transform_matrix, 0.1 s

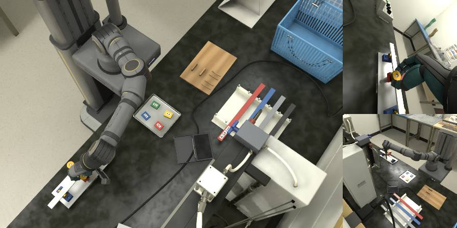R 341 -460 56, 1 0 -100, -66 -75 -1, 22, tips 11 21 104, 20 57 105, 4 54 104. Base. Camera 726 -457 1222, -22 29 -93, 79 61 0
matrix: 0.747 -0.664 0.008 0.341 -0.664 -0.747 0.005 -0.460 0.003 -0.009 -1.000 0.056; gripper: 0.022; thumb: 0.011 0.021 0.104; index: 0.020 0.057 0.105; middle: 0.004 0.054 0.104
base: 0.000 0.000 0.000

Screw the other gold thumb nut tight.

matrix: 0.961 -0.278 0.009 0.342 -0.278 -0.961 0.000 -0.461 0.009 -0.003 -1.000 0.056; gripper: 0.023; thumb: 0.013 0.021 0.104; index: 0.020 0.058 0.105
